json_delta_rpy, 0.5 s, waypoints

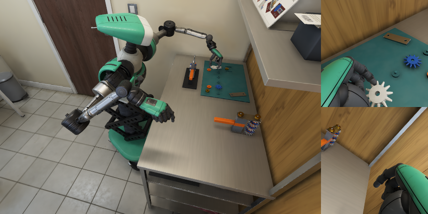R 414 -404 253, 31 1 -95, 95 0 31, 39, tips 15 10 125, 16 84 126, 7 44 74, -10 40 66, -21 39 59. L 605 370 90, -7 -43 -90, -98 19 -1, 29, tips 15 -14 124, 15 -71 125, 6 -45 64, -10 -42 57, -21 -41 52. Base. Camera 542 -860 815, -21 67 -71, 96 30 -1

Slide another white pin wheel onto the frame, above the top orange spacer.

{"right": {"position": {"x": -0.1, "y": 0.1, "z": -0.7}, "rotation": {"roll": -0.1, "pitch": 0.2, "yaw": -0.1}, "thumb": {"thumb_x": 0.1, "thumb_y": 0.0, "thumb_z": 0.0}, "index": {"index_x": 0.0, "index_y": 0.2, "index_z": 0.0}, "middle": {"middle_x": 0.0, "middle_y": 0.0, "middle_z": 0.1}, "ring": {"ring_x": 0.0, "ring_y": 0.0, "ring_z": -0.3}, "little": {"little_x": 0.2, "little_y": -0.1, "little_z": 0.0}}, "left": {"position": {"x": -87.7, "y": 20.7, "z": 74.6}, "rotation": {"roll": 0.1, "pitch": 0.5, "yaw": 14.3}, "grip": 0.15, "thumb": {"thumb_x": 0.0, "thumb_y": -9.0, "thumb_z": -1.0}, "index": {"index_x": 0.9, "index_y": 8.6, "index_z": -1.8}, "middle": {"middle_x": 0.0, "middle_y": -0.1, "middle_z": -0.2}, "ring": {"ring_x": 0.1, "ring_y": -0.9, "ring_z": -0.9}, "little": {"little_x": 0.6, "little_y": 0.4, "little_z": 0.2}}, "base": {"forward": 0.0, "left": 0.2, "turn_left": 0.0}}
